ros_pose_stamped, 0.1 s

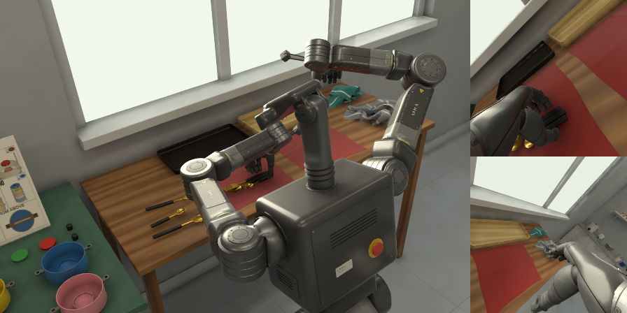R 449 -360 306, 10 -16 -98, 52 -83 19, 96, tips 15 -11 123, 21 104 125, 4 105 125, -12 105 122, -28 103 103. L 522 -170 24, -4 0 -100, -100 -1 4, 45, tips 15 -17 124, 21 -77 126, 4 -76 125, -13 -77 122, -28 -79 109. Base. Camera -510 584 937, 71 -44 -55, -56 -83 -6
right_pose: {position: {x: 0.4490, y: -0.3598, z: 0.3059}, orientation: {x: 0.957, y: 0.274, z: 0.027, w: 0.092}}
right_gripper: {position: 0.0960}
right_thumb: {thumb_x: 0.0151, thumb_y: -0.0105, thumb_z: 0.1234}
right_index: {index_x: 0.0211, index_y: 0.1043, index_z: 0.1246}
right_middle: {middle_x: 0.0040, middle_y: 0.1045, middle_z: 0.1253}
right_ring: {ring_x: -0.0125, ring_y: 0.1045, ring_z: 0.1217}
right_little: {little_x: -0.0281, little_y: 0.1029, little_z: 0.1028}
left_pose: {position: {x: 0.5219, y: -0.1702, z: 0.0244}, orientation: {x: 0.709, y: -0.705, z: -0.014, w: 0.011}}
left_gripper: {position: 0.0447}
left_thumb: {thumb_x: 0.0146, thumb_y: -0.0169, thumb_z: 0.1245}
left_index: {index_x: 0.0207, index_y: -0.0769, index_z: 0.1255}
left_middle: {middle_x: 0.0043, middle_y: -0.0763, middle_z: 0.1253}
left_ring: {ring_x: -0.0126, ring_y: -0.0772, ring_z: 0.1216}
left_little: {little_x: -0.0278, little_y: -0.0787, little_z: 0.1092}
base: {forward: 0.0000, left: 0.0000, turn_left: 0.000}

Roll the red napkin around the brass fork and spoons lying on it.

right_pose: {position: {x: 0.4500, y: -0.3540, z: 0.2885}, orientation: {x: 0.946, y: 0.313, z: 0.023, w: 0.082}}
right_gripper: {position: 0.0934}
right_thumb: {thumb_x: 0.0150, thumb_y: -0.0063, thumb_z: 0.1247}
right_index: {index_x: 0.0211, index_y: 0.1004, index_z: 0.1255}
right_middle: {middle_x: 0.0040, middle_y: 0.1033, middle_z: 0.1253}
right_ring: {ring_x: -0.0125, ring_y: 0.1022, ring_z: 0.1217}
right_little: {little_x: -0.0281, little_y: 0.1015, little_z: 0.1041}
left_pose: {position: {x: 0.5216, y: -0.1702, z: 0.0396}, orientation: {x: 0.709, y: -0.705, z: -0.015, w: 0.012}}
left_gripper: {position: 0.0450}
left_thumb: {thumb_x: 0.0145, thumb_y: -0.0173, thumb_z: 0.1245}
left_middle: {middle_x: 0.0043, middle_y: -0.0763, middle_z: 0.1252}
left_ring: {ring_x: -0.0126, ring_y: -0.0774, ring_z: 0.1216}
left_little: {little_x: -0.0277, little_y: -0.0789, little_z: 0.1092}
base: {forward: 0.0002, left: 0.0001, turn_left: 0.000}
